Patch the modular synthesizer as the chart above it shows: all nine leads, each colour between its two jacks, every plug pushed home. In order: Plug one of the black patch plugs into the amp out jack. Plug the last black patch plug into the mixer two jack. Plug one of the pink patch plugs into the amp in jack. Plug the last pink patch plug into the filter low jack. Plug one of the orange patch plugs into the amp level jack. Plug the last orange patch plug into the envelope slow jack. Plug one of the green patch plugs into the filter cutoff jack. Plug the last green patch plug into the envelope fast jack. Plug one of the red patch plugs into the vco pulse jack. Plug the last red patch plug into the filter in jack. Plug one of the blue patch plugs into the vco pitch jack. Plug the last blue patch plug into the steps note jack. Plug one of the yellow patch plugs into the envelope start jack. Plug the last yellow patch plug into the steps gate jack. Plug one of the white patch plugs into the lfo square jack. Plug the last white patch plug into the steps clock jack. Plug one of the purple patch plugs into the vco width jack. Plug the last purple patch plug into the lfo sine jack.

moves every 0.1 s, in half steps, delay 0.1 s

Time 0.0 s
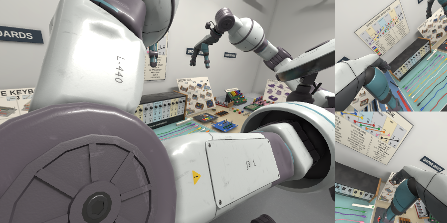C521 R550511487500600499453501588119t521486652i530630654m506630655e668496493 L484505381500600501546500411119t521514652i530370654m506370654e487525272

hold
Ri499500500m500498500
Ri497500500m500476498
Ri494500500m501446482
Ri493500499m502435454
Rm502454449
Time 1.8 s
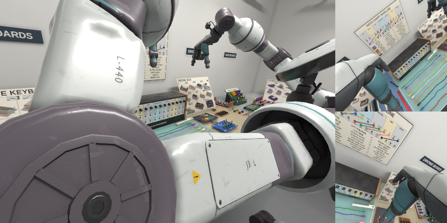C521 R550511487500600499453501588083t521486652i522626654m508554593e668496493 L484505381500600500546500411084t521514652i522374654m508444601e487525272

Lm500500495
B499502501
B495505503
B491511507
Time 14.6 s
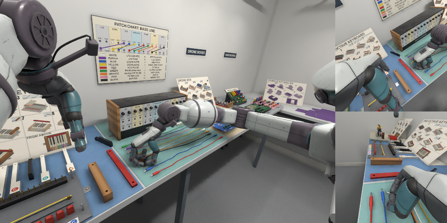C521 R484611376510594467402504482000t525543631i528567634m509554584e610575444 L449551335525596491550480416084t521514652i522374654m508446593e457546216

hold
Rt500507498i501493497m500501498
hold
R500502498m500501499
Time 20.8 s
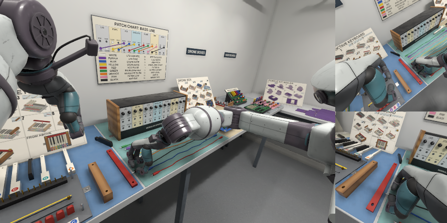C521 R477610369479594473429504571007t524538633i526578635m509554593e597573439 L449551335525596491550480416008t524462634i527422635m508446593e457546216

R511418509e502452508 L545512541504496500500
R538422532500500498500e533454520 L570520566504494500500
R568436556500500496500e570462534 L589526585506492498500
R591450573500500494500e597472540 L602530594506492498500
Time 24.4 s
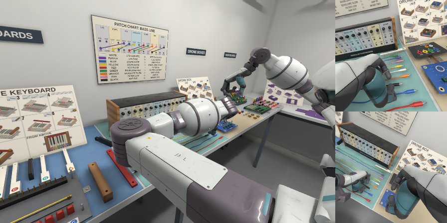C521 R598551462502596473432521570007t524538633i526578635m509554593e713547432 L565603445524594524577496436008t524462634i527422635m508446593e481562347

L504524502
L500514500
L500506500
hold
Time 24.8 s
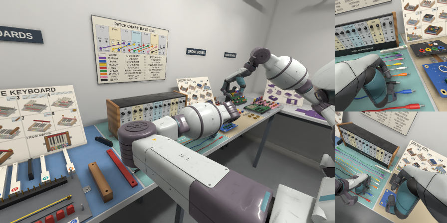C521 R598551462502596473432521570007t524538633i526578635m509554593e713547432 L567609447522594526582497443008t524462634i527422635m508446593e484565350

hold
hold
L500502498
L500506498500502498500e496498496
L500508500
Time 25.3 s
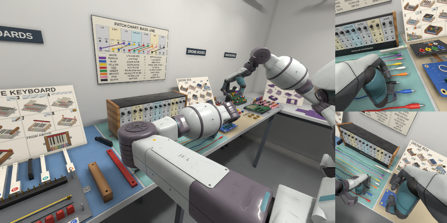C521 R598551462502596473432521570007t524538633i526578635m509554593e713547432 L567609447522594526582497443008t524462634i527422635m508446593e484565350

L498506500
L500506500
L500508500
L500508500
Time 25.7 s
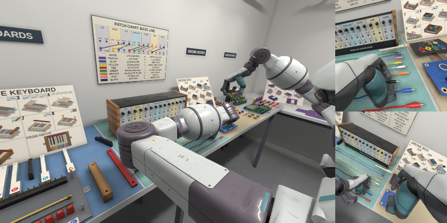C521 R598551462502596473432521570007t524538633i526578635m509554593e713547432 L567610447523594526581496442008t524462634i527422635m508446593e484565349

L500500500i499499500
Lt500499500
hold
hold
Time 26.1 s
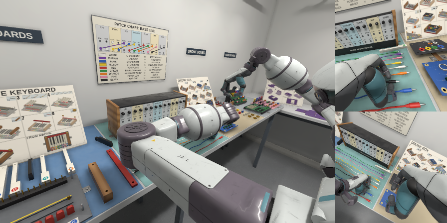C521 R598551462502596473432521570007t524538633i526578635m509554593e713547432 L567610447523594526581496442008t524462634i526422635m508446593e484565349

hold
hold
Lt500498500i500501501
Lt500495500i501504501
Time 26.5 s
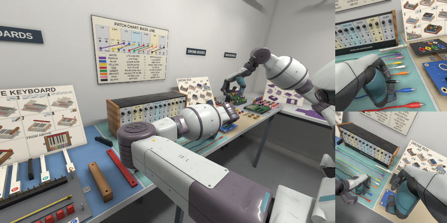C521 R598551462502596473432521570007t524538633i526578635m509554593e713547432 L567610447523594526581496442007t524461633i526422635m508446593e484565349

Li501505500
Lt500496500i501506500
Li500506500
Lt499497500i500506500
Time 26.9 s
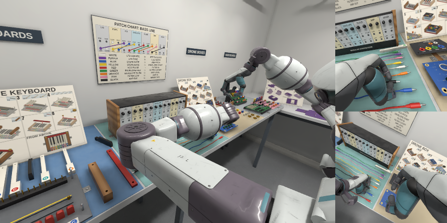C521 R598551462502596473432521570007t524538633i526578635m509554593e713547432 L567610447523594526581496442000t525456634i527427636m508446593e484565349

Lt500497500i501506500
Lt500501499i500502499
Lt501497498i501505497m500500499
Lt501496498m500500497
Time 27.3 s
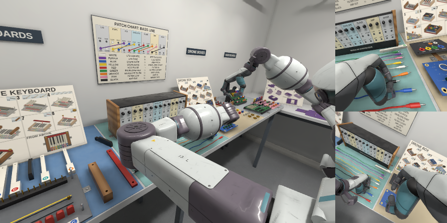C521 R598551462502596473432521570007t524538633i526578635m509554593e713547432 L567610447523594526581496442000t524456633i527431636m508446593e484565349

L500502500m500500496
L500502500t500495498i501505498m500500496
Lt500495498m500500496
Lt500494497i501506497m500500496
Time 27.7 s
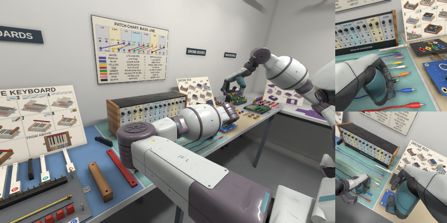C521 R598551462502596473432521570007t524538633i526578635m509554593e713547432 L567610447523594526581496442000t524455633i528432636m508446588e484565349

L500504500m500500496
hold
L500502500t500493497i501507496m500499497
hold
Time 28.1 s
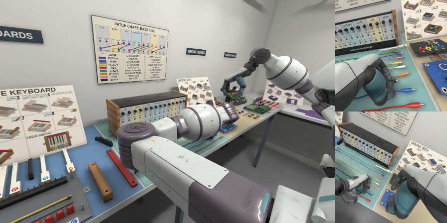C521 R598551462502596473432521570007t524538633i526578635m509554593e713547432 L567610447523594526581496442000t524455633i527432635m508445583e484565349

Lt501492496i502508496m500499497
hold
hold
hold
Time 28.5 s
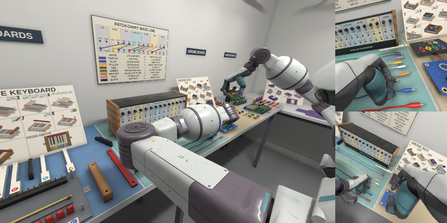C521 R598551462502596473432521570007t524538633i526578635m509554593e713547432 L567610447523594526581496442000t525455633i528432636m508444580e484565349

L500500502
L500488502t501489495i501510494m500500499
L500472500i501511494
L498448500500496500500t500492497i501508496m500500499
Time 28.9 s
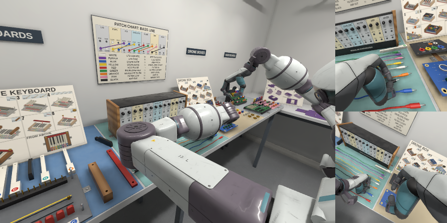C521 R598551462502596473432522570007t524538633i526578635m509554593e713547432 L567610447523594526581496442000t525455633i528432636m508444580e484565349

L494432500500490500500t500495498i501505498m500500499e502462508
L482426499498474498500e511454515
L470428498498458498500e517436519
L464434498498448498500i501506496e519412519
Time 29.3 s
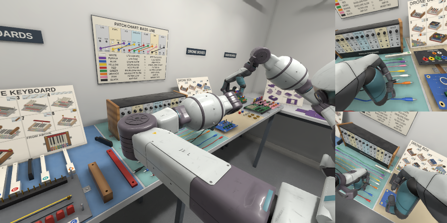C521 R598551462502596473432522570007t524538633i526578635m509554593e713547432 L565597447521594528586495449000t524455633i527432636m509444578e485559351

L460442502498444498500t501493497i502507496e525396519
L454460507496442496500t501492496i502508495e529398516
L451476515498442496500t501491496i502509495e531410514
L445498521498442498500t501490495i501510494e533426514
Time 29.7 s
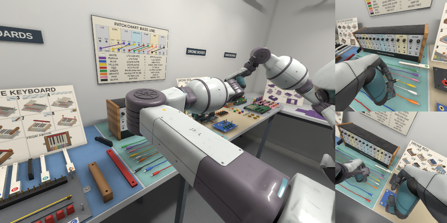C521 R598551462502596473432521570007t524538633i526578635m509554593e713547432 L555585448511594533599492491000t525454633i528432636m509444578e489540354

L442512528498442498500t501489494i501511493e533458518
L438524532500442496500e529496522
L436532534500444496500i502511494
L434532542500448498500
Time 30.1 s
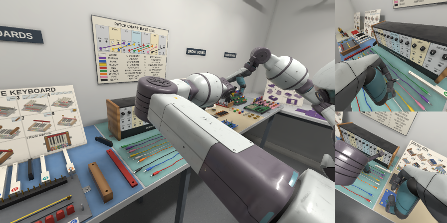C521 R598551462502596473432521570007t524538633i526578635m509554593e713547432 L542588454499594535594489532000t524454633i527432636m509444578e495531357

L435532548500452498500
L439526554502462500500e536522528
L445522555502472500500
L453514551502482500500
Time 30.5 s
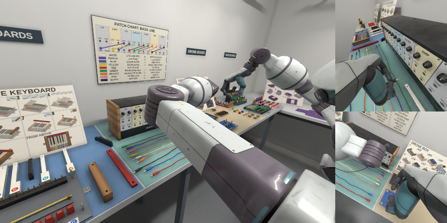C521 R598551462502596473432522570007t524538633i526578635m509554593e713547432 L529594464490594534580487559000t524454633i527432636m509444578e502538363

L463512542502490500500
L478506525502496502500
hold
L500498500502500502500t501491496i502510495
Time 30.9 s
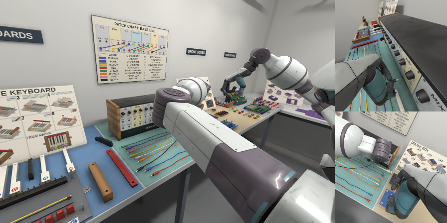C521 R598551462502596473432522570007t524538633i526578635m509554593e713547432 L522596471488594533575486565000t524454633i527432636m509444578e507541367

Lt500494497i501506496
L498498502t500495498i501505497
L494496508498500496500
L491494515496502494500
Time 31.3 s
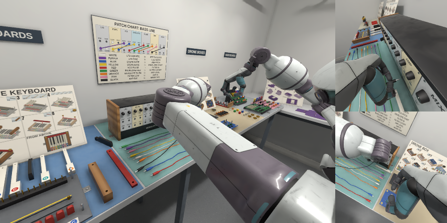C521 R598551462502596473432521570007t524538633i526578635m509554593e713547432 L522595471488593534575486565000t524454633i527432636m509444578e507541367

L489496515496502494500
L491498513498500498500
L493500510
L494500508
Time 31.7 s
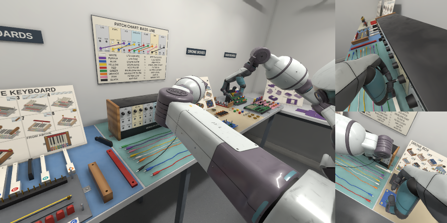C521 R598551462502596473432522570007t524538633i526578635m509554593e713547432 L520595474491595531575486565000t524454633i527432636m509444578e510541368

hold
hold
hold
Lt501492496i502509495m500500501
L498500502t502487493i503513492
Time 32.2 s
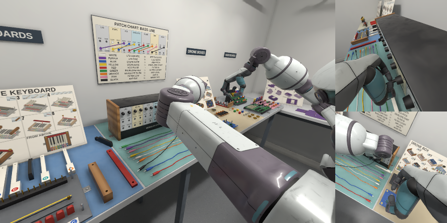C521 R598551462502596473432521570007t524538633i526578635m509554593e713547432 L519595475491595531575486565000t524454633i527432636m509444578e510541369

L496500502i503514492
L496500504t502485492i502516490
L498498504500502500500t503482490i501518488
L498498502t503486492i503515491m500500499
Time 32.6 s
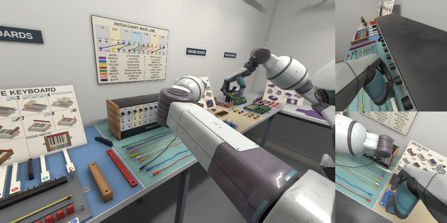C521 R598551462502596473432521570007t524538633i526578635m509554593e713547432 L519595475491595531575486565000t523454633i527432636m508444579e511541369

L496500500t503487493i503514492
L496500502
hold
L498500502t503485492i503515490
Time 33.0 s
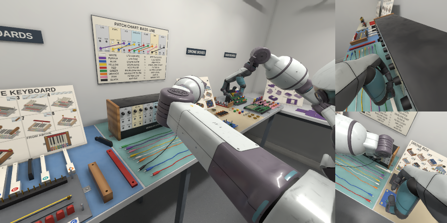C521 R598551462502596473432521570007t524538633i526578635m509554593e713547432 L519594475491595531575486564000t523454633i527432636m509444578e511541369

L496500502
hold
L496500504t503482490i502518488e504494502
L493500508t504480488i502520486e506492502
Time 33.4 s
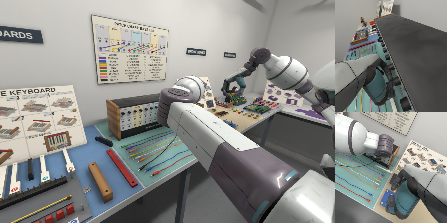C521 R598551462502596473432521570007t524538633i526578635m509554593e713547432 L518595475491595531575486564000t523454633i529432636m509444578e511541369

L491498511t505477486i503523484
L491500511t506475484i505525482
L489500511t507472482i506527479
L489500511
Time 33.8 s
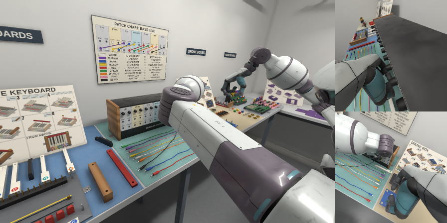C521 R598551462502596473432521570007t524538633i526578635m509554593e713547432 L517595477491595531575486564000t523454633i527432636m509444578e512540370

L491500509
L489500509t506472482
hold
hold
hold
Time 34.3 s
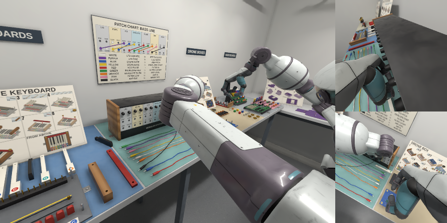C521 R599551462502596473432521570007t524538633i526578635m509554593e713547432 L517595477491595531575486564000t522453633i527432636m509444578e513540370

Rt500496500i500504500 L492500506t503485492i503515491
L494500502t501500500i500501500
L498500502t500501500i500499500
Ri499501500 L500502500
L502502498t501500500i500498500
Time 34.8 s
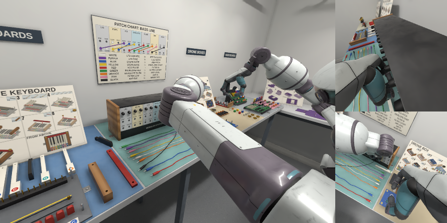C521 R598551462502596473432521570012t524535633i526582635m509554593e713547432 L517594477491594531575486565000t521455633i527432636m509444578e512540370

L504498496t501501500
L504480492t500505500i499495500m500500501
L509458483t501509500i499491499m500501506
L526438462498500500500t502507500m500500507e481462485
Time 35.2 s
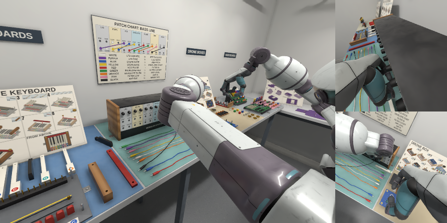C521 R598551462502596473432522570013t524535633i526582635m509554593e713547432 L517594477491595531575486565000t522456633i527430636m509444578e512540369

R498500496 L544432439496500502500t502502500m500500507e472454476
R479506483500494502500 L553430415496504502500i500499500m500500507e458440465
R452514467500488504500 L548434399496512502500m500501506e449414447
R421524447500480504500 L515444385494526500500m500501505e421412419
